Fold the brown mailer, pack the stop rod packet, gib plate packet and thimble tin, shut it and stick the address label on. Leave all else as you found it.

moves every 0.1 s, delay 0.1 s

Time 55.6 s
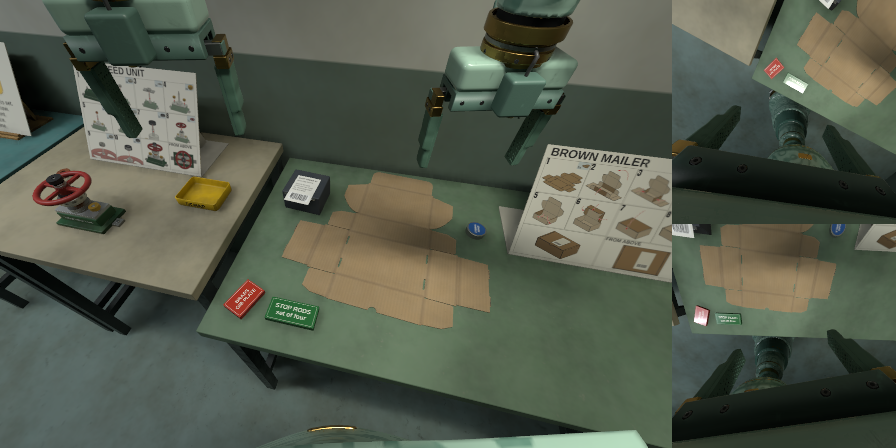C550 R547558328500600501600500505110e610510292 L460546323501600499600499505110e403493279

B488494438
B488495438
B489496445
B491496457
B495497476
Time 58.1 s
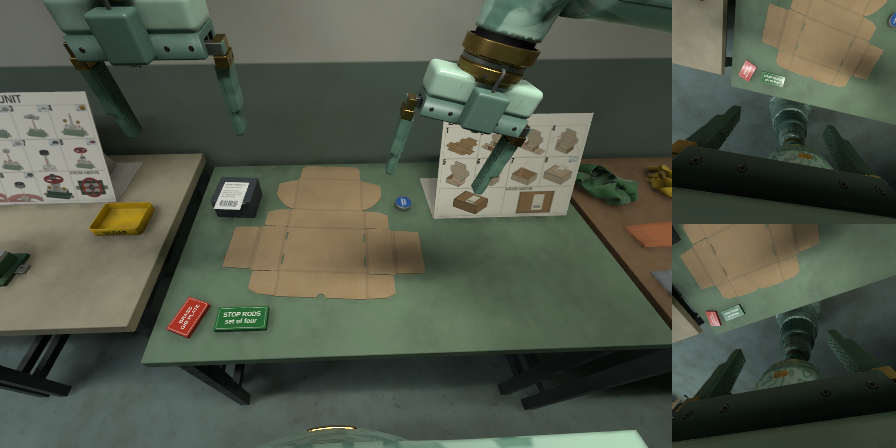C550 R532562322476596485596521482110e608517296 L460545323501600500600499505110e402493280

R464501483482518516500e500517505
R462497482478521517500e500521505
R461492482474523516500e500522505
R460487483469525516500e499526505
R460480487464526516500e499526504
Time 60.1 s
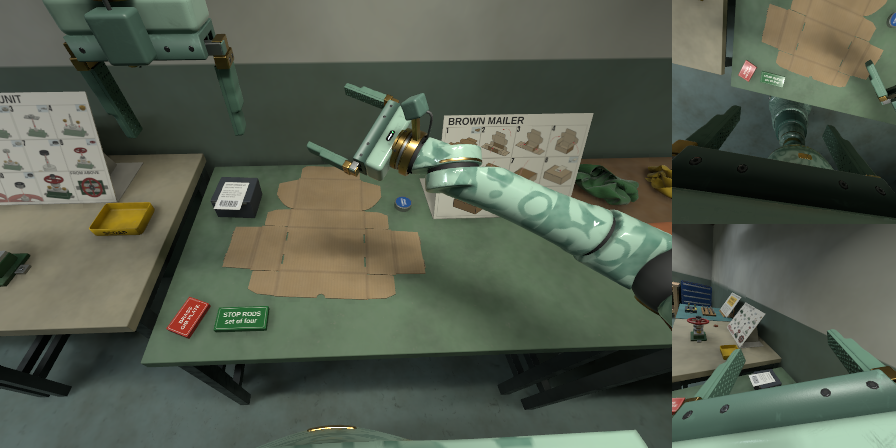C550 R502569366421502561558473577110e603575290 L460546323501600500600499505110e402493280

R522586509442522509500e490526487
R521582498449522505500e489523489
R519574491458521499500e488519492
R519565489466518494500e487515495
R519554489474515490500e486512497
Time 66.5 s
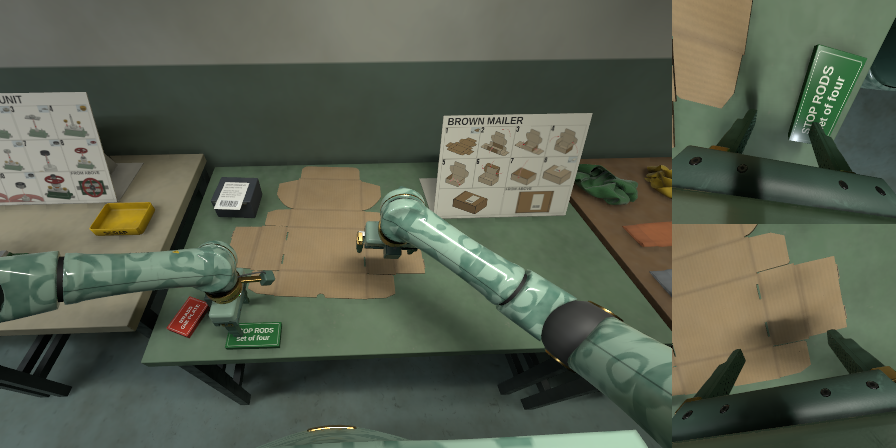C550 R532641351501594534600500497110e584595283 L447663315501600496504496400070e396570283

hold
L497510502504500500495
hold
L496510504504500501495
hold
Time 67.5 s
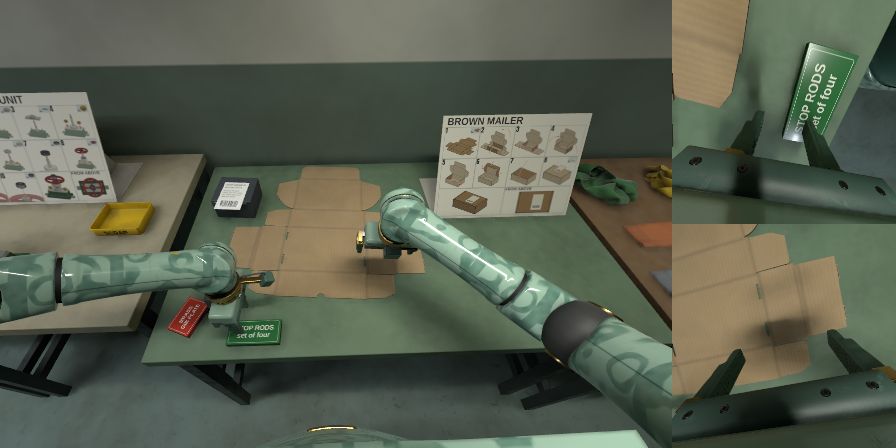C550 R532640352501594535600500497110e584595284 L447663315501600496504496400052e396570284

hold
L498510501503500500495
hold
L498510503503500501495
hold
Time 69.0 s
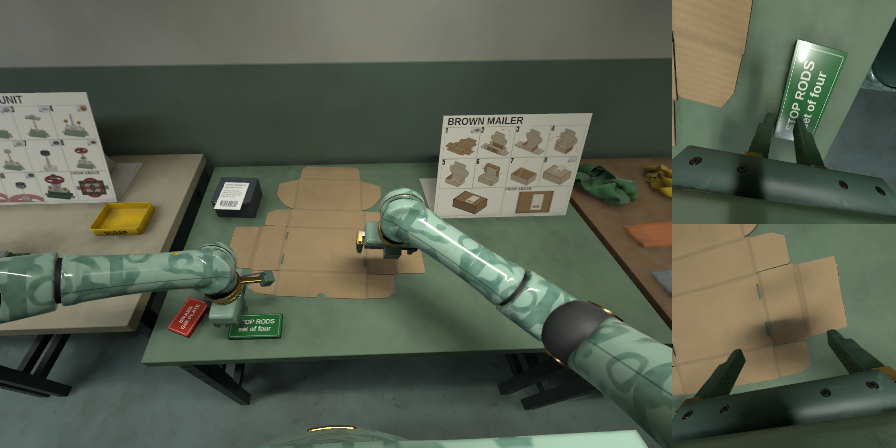C550 R532640352501594535600500497110e584595284 L447663315501600497504497400024e396570284

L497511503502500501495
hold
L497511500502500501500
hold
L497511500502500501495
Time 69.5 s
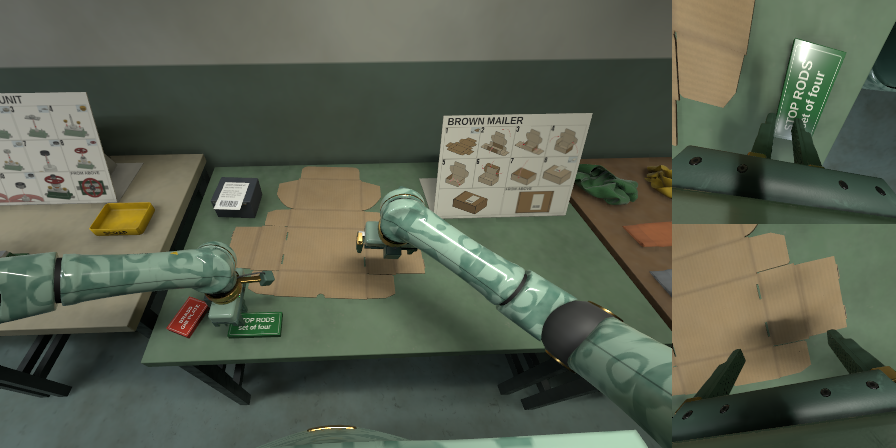C550 R532640351501594535600500497110e584595284 L447663316501600498504498400022e396570283

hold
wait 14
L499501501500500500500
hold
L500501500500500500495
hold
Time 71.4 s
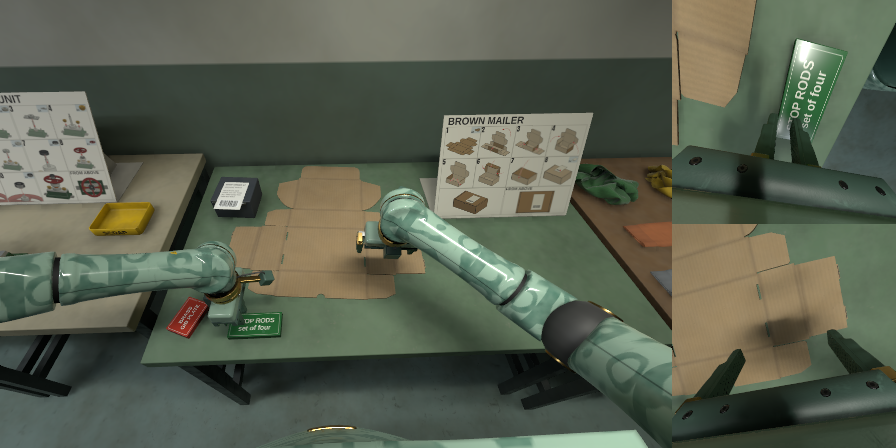C550 R533641351501594534600500497110e585595283 L447663315501600498504498400018e396569283

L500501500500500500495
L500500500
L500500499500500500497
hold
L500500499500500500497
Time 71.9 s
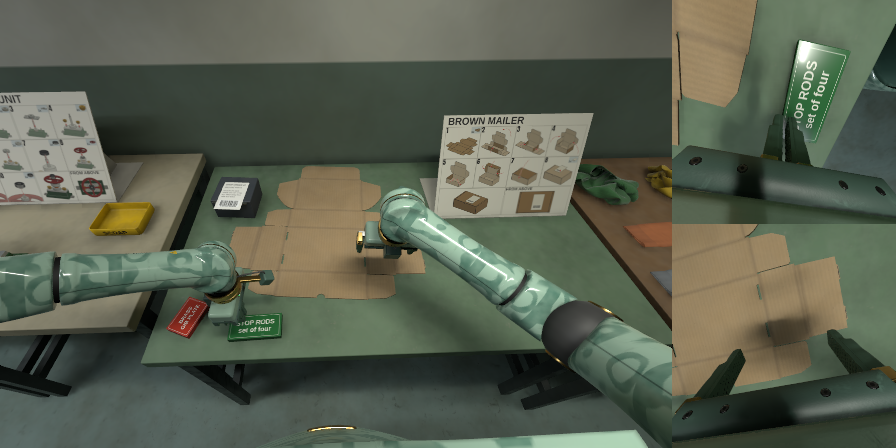C550 R532641351501594534600500497110e584595283 L447663315501600498504498400005e396569283

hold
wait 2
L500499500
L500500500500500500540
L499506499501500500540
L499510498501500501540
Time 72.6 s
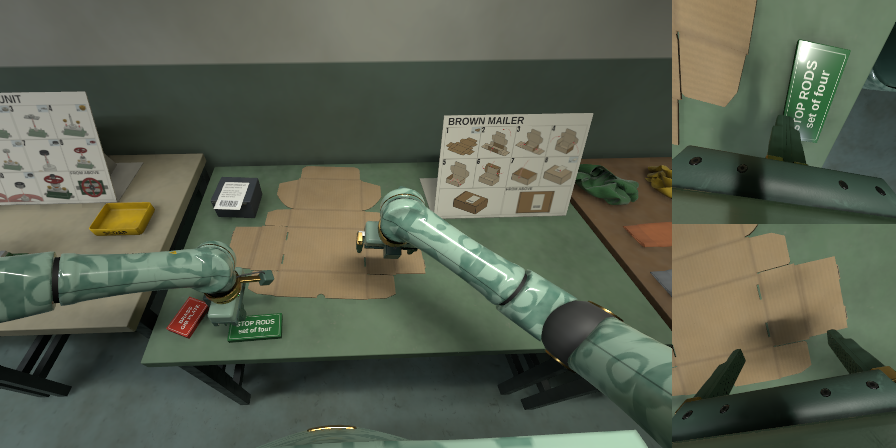C550 R532641351501594534600500497110e584595283 L447663316501600499504498400027e396570283

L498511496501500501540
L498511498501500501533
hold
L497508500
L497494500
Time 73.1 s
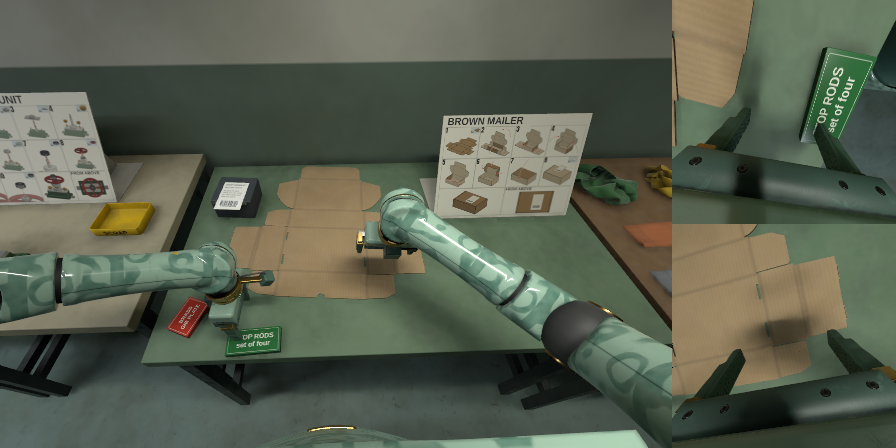C550 R532641351501594534600500497110e584595283 L447663315501600497504497400085e396570283

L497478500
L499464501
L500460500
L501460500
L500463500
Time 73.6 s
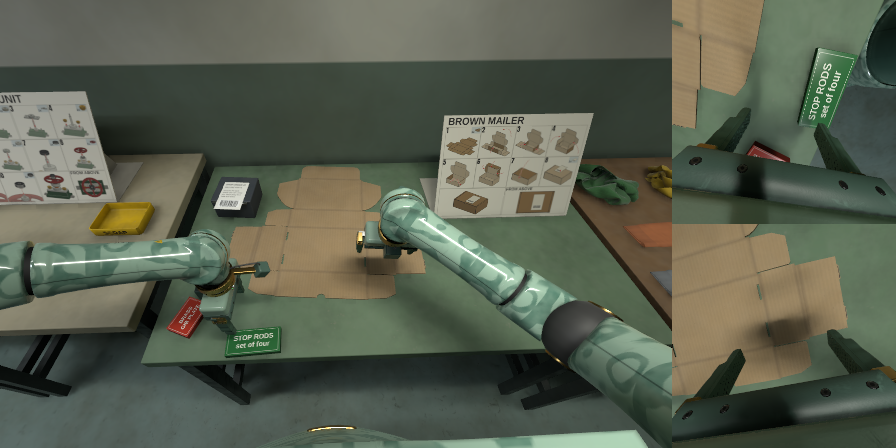C550 R532640351501594534600500497110e584595283 L447648315500600500504500400085e390561282

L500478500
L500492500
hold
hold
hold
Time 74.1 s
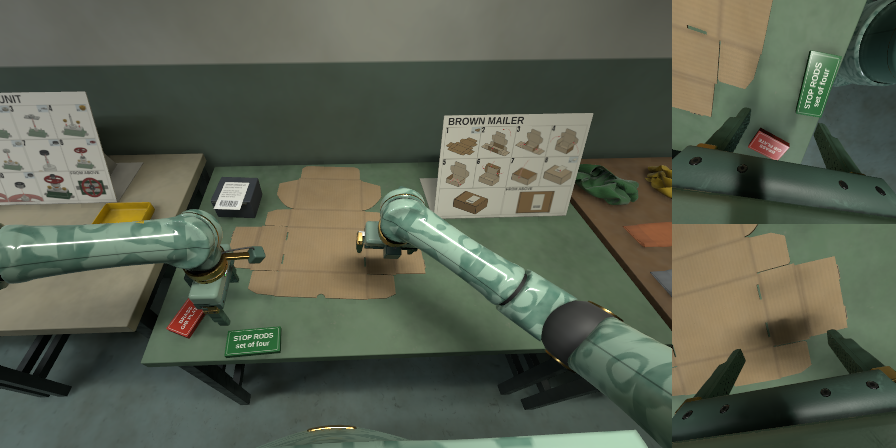C550 R532641351501594534600500497110e584595283 L447640315500600500504500400085e389558282

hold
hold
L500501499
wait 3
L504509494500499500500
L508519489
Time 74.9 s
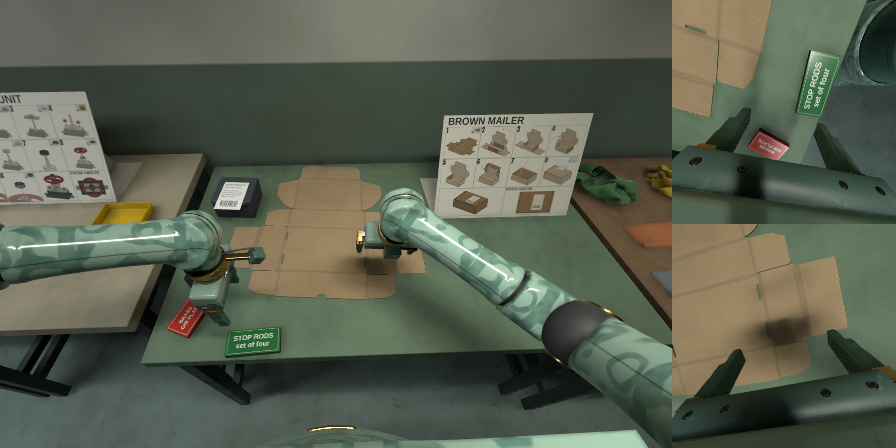C550 R532641351501594534600500497110e584595283 L447641315500600500504500400085e390559282

L510523487500499500500
L509523487500498500497
L509523487
L509523487500499499500
L509523487500498500500
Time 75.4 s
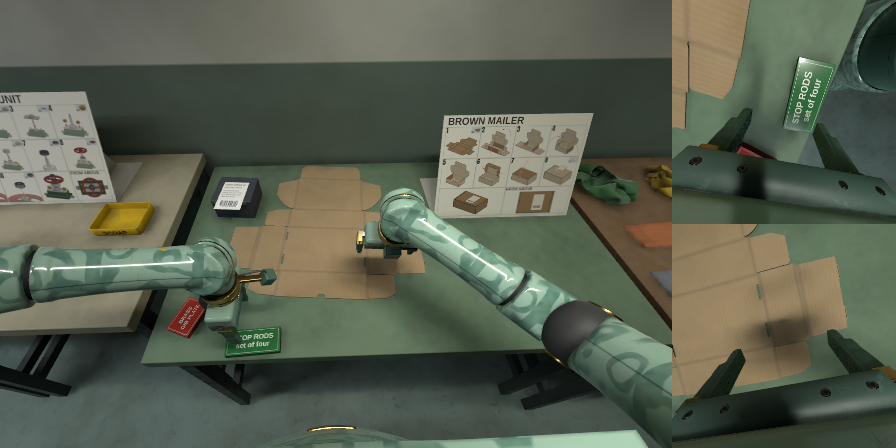C550 R532641351501594534600500497110e584595283 L452653308500600499507499400082e394567282

L510523486
L509523487501499500500
L509521488501499499500
L505513492
hold
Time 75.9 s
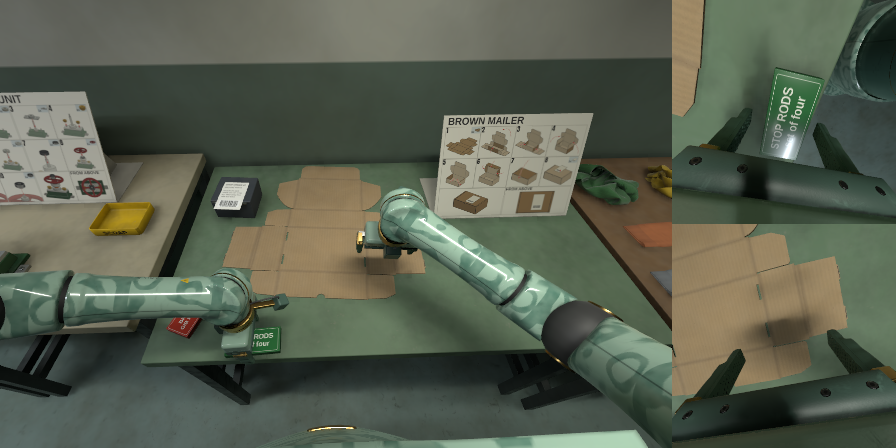C550 R532641351501594534600500497110e584595283 L457665301501600499509499400082e398575281

hold
L500499500500500500495
hold
hold
L500500500500500500495
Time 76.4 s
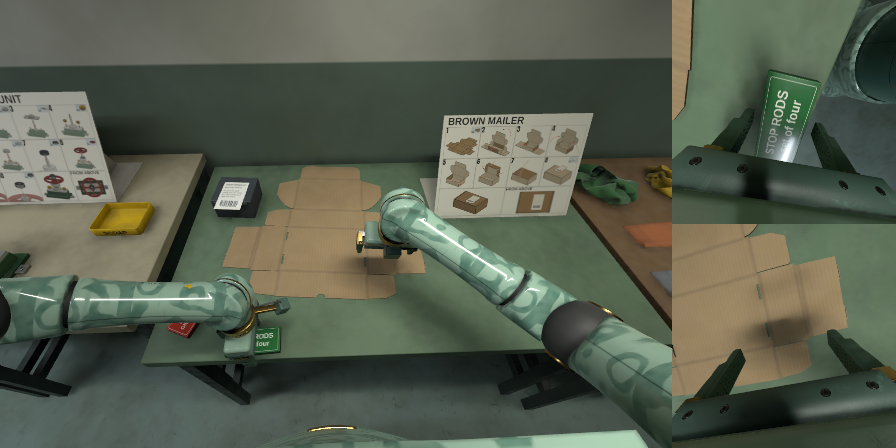C550 R532641351501594534600500497110e584595283 L457666301501600500509499400077e398575281

hold
L500500499500500500495
hold
L500499500500500500495
L500499500
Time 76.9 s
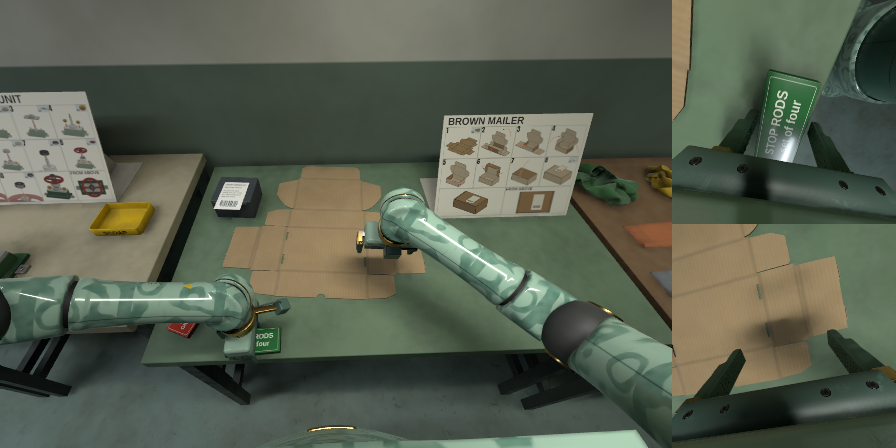C550 R532641351501594534600500497110e584595283 L457666301501600499509499400062e398575281

L500499500500500500495
hold
L500500499500500500495
hold
L500500500500500500495
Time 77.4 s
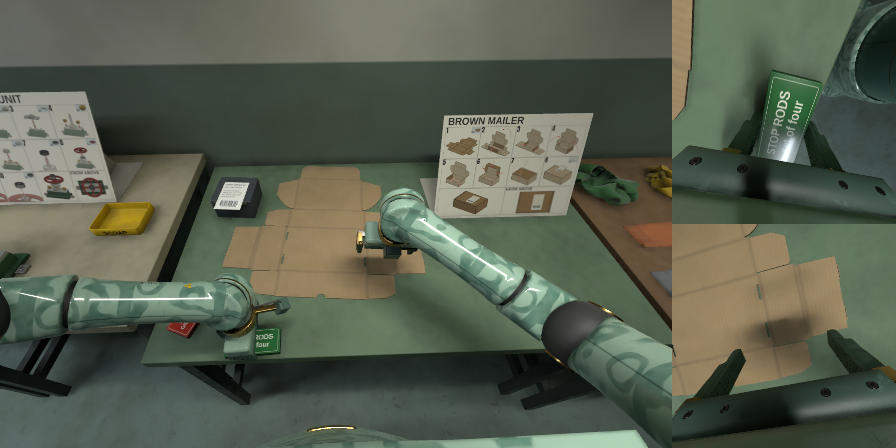C550 R532641351501594534600500497110e584595283 L457666301501600500509499400054e398575281

hold
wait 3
L500482500
L500463500e490478506
L498454501500499500500
L495455503499497501500
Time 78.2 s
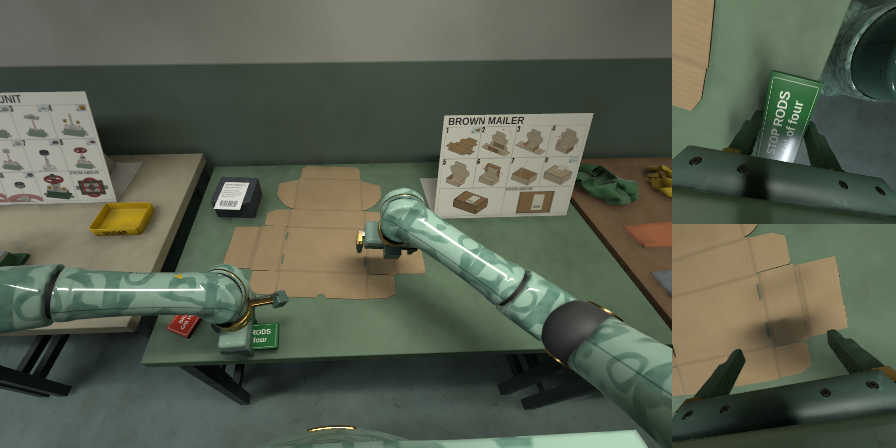C550 R532641351501594534600500497110e584595283 L456653301501600500510500400054e394567282

L485464512499491501500
L475475521500485500500
L470482527500482500500
L470486527500481500500
L471489527500481500500
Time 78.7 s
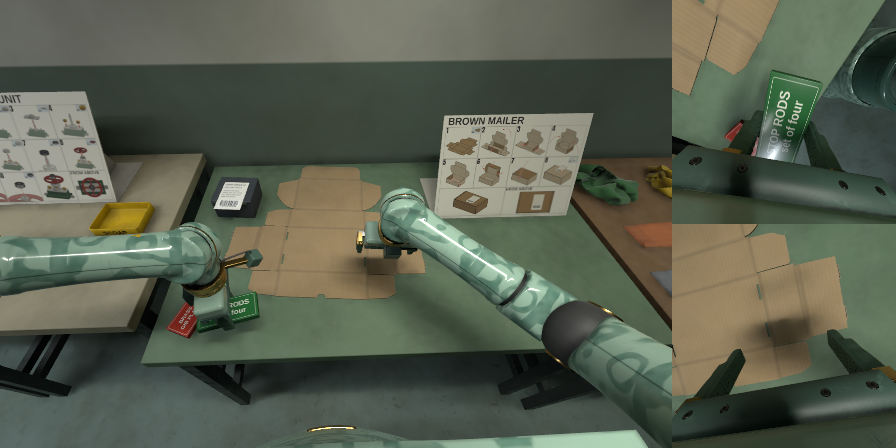C550 R533641351501594534600500497110e585595283 L444640312501600499535499406054e387558280

L472491527500481500500
L474493527501481500500
L474495526501481500500
L476497526500481500500
L477498526500481500500
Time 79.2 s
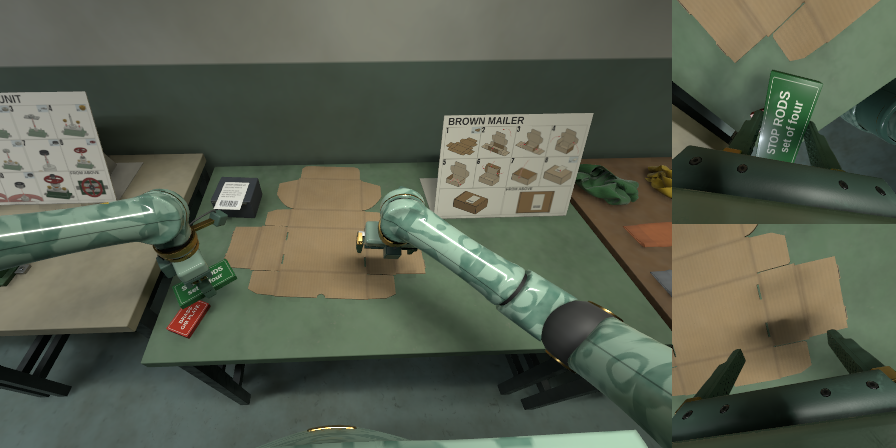C550 R533641351501594534600500497110e585595283 L430638327501600499565499424054e385555279

L478499525501481501500
L480501523501481501500
L482502522501481500500
L483504521500482500500
L484505520500482500500
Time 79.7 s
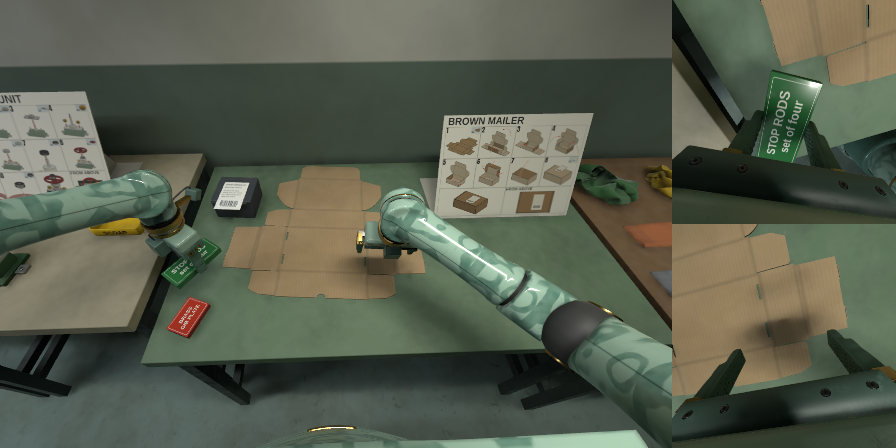C550 R533641351501594534600500497110e585595283 L419639339501600499588499452054e388555282

L486505519501481500500
L488506517501481500500
L490507515501481501500
L491508513500482501500
L494511511500483500500
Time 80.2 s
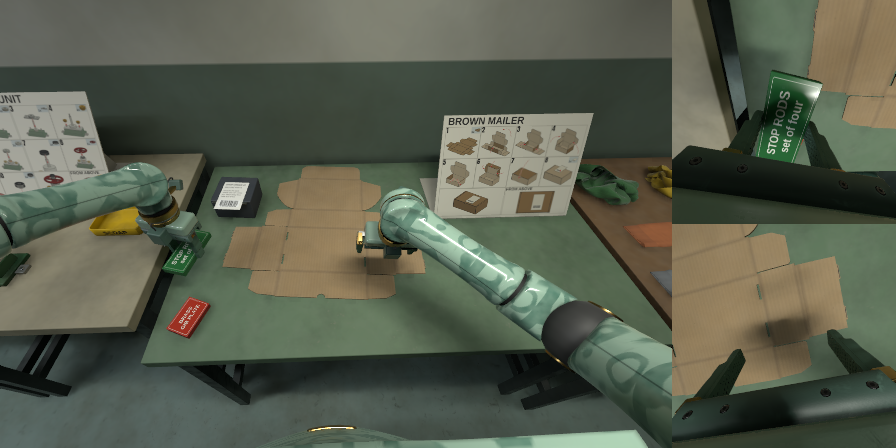C550 R532641351501594534600500497110e585595283 L413643348500600499599500485054e393558286

L496523507501488500500
L498535503501495500500
L500540500
L501538499
L501530499
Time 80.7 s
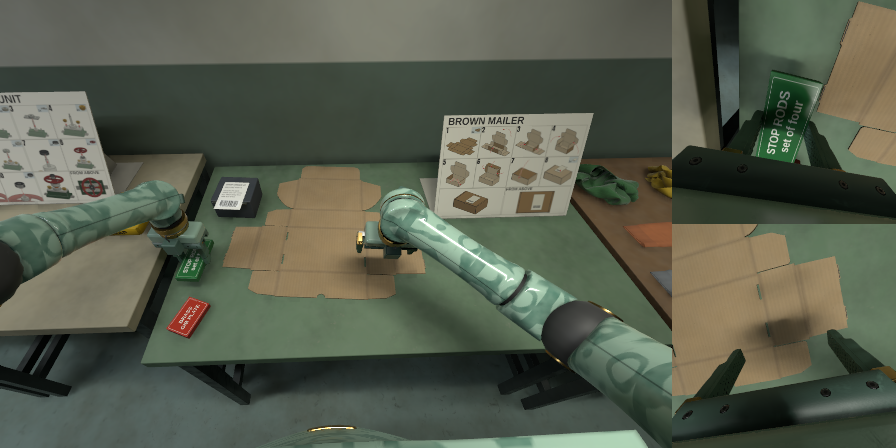C550 R533641351501594534600500497110e585595283 L412660350501600499600499496054e404569289

L500520499500500501512
L500510499
L500503500
hold
hold
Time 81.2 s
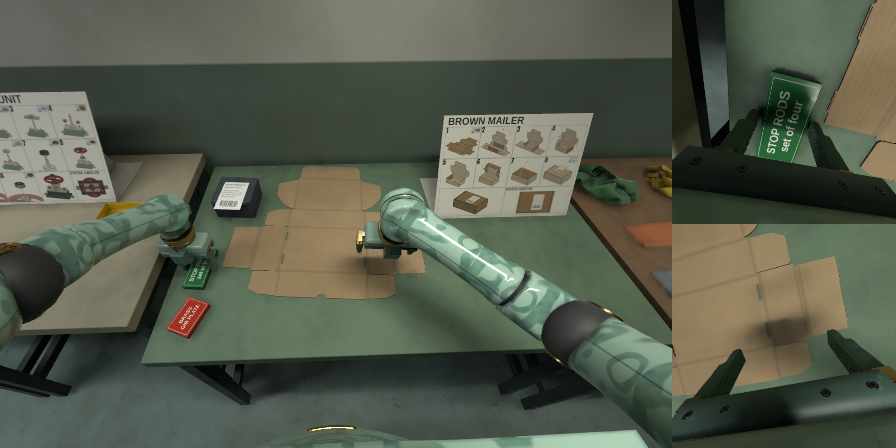C550 R532641351501594534600500497110e585595283 L412666350500600499600500496066e409573290

hold
L501477500e481481499
L503455500501500500487e467467496
L515451500504500500500
L530461500507500499474
L545474501510500499500
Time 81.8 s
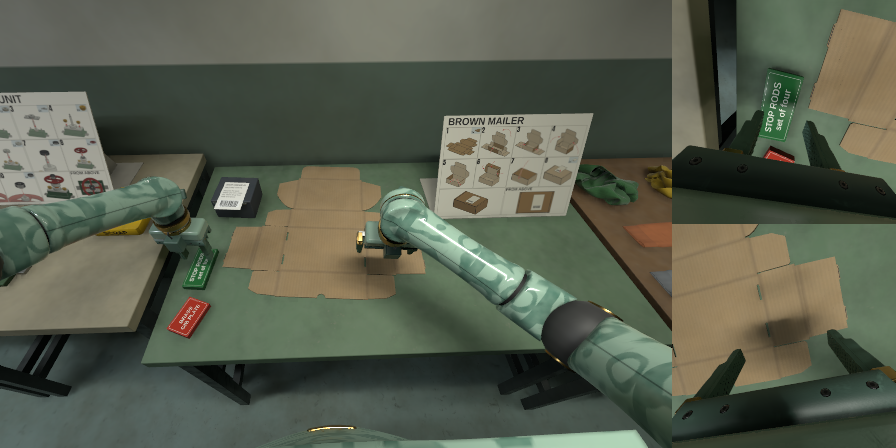C550 R533641351501594534600500497110e585595283 L419648351500600506600500496036e397560288

L552486502511500500482
L556492503512500500500
L556493503513500499482
L556492502513500499500
L551492501512500499500e517502511
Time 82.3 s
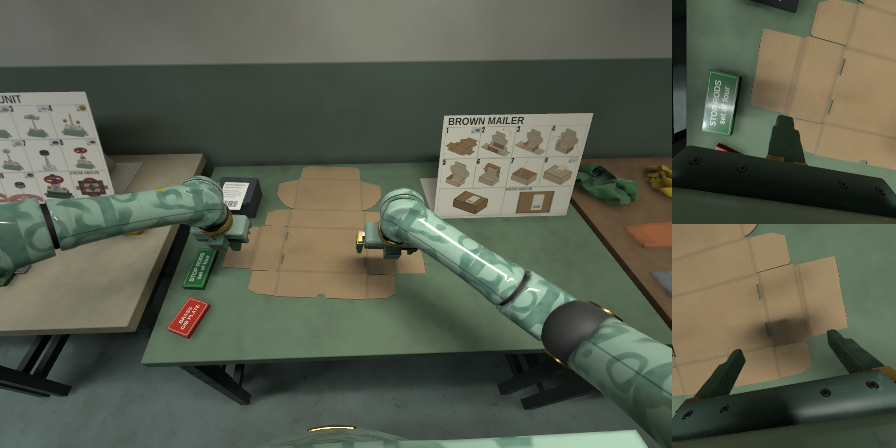C550 R533641351501594534600500497110e584595283 L448643352501596528600500497000e401560291

L532495500507500500500
L512498500503500500500
hold
hold
hold
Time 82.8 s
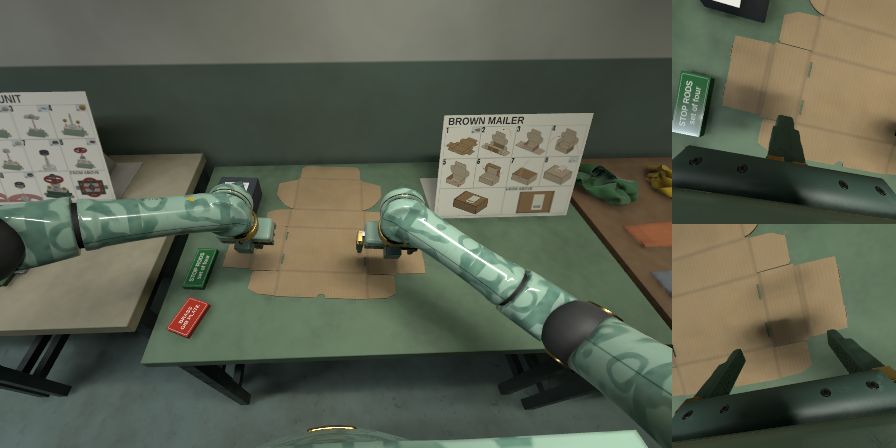C550 R533641351501594534600500497110e585595283 L456642352501594534600500497000e404560293

hold
Le499506497
L500500499e499516493
Le499523489
L501500499e500525488
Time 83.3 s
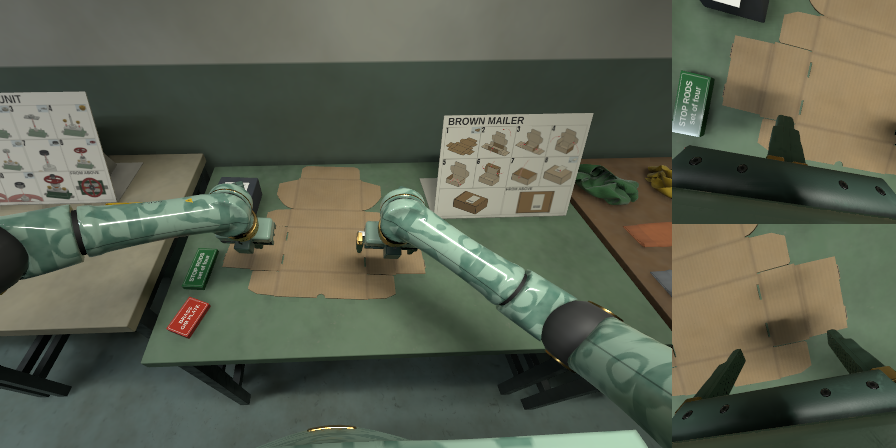C550 R533641351501594534600500497110e585595283 L456642352501594534600500497000e403566290

L501500499500500500500e501526487
L501501499e503526487
Le505525487
L500500499500500500500e507524487
Le505517490
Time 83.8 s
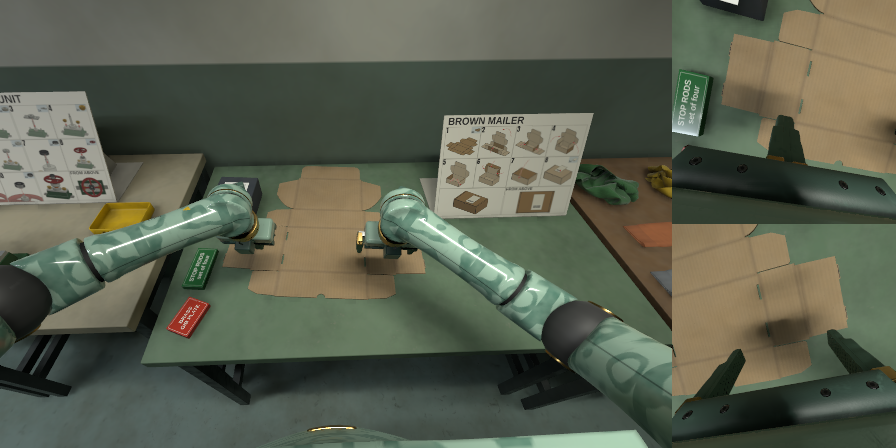C550 R532641351501594534600500497110e585595283 L456642352501594534600500497000e405579283

L500500499500500500500
hold
hold
R500518500500500500460 L500518501
R500536501501500500460 L499536502
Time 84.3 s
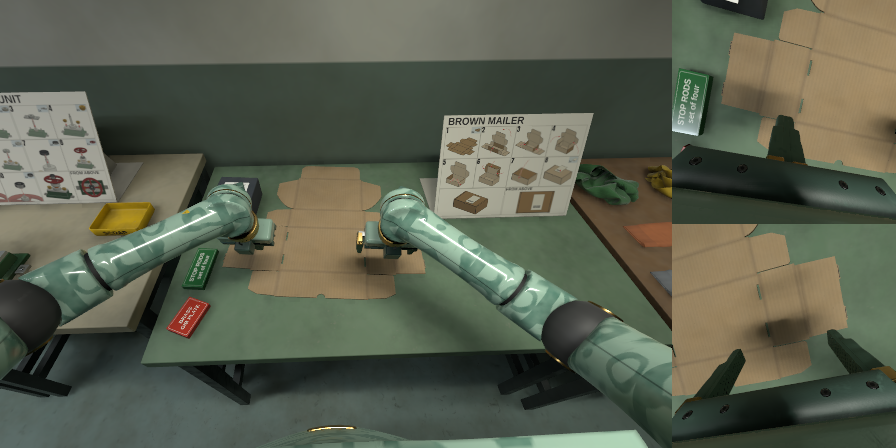C550 R532643351501594534600500497105e584595283 L456644353501594534600500497000e407582282

R500544501501500500460 L498544502500500499500
R501542500501500500460 L499542502
R501532500501500500460 L499532501
R500522499500500500463 L500522500
R500515499 L500514500
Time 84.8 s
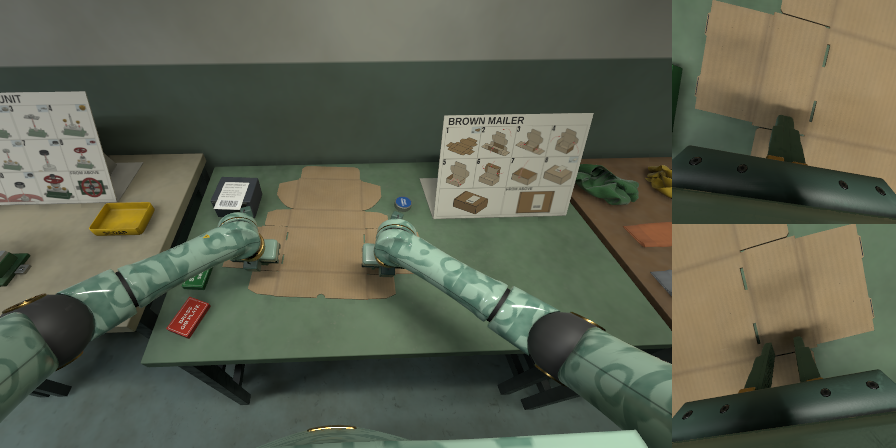C550 R533662352501594535600500497000e580598280 L455663354502594534600499496000e414588281

R500510498 L500510498
R501505493500499500500 L500505492
R501503486 L501504484
R502503477500499500500 L502505473499499500500
R504503470e517505484 L503505465499498500500
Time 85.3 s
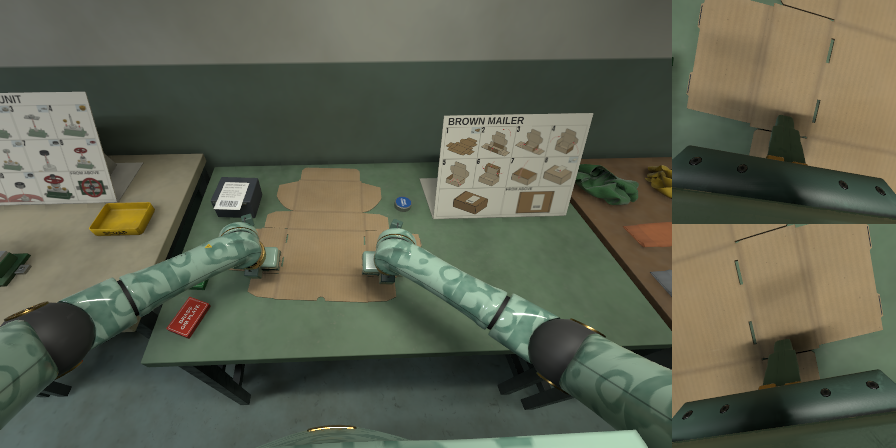C550 R533664347501593536600500498000e582600277 L456665348502594535600499497000e411590277

R504503466499498499500 L503505462
R504503467 L503504462499499500500
R504503467499498500500 L502504462499498500500
R504503466 L502504462e488504484
R503503466499499500500 L502505462498499501500e489504485
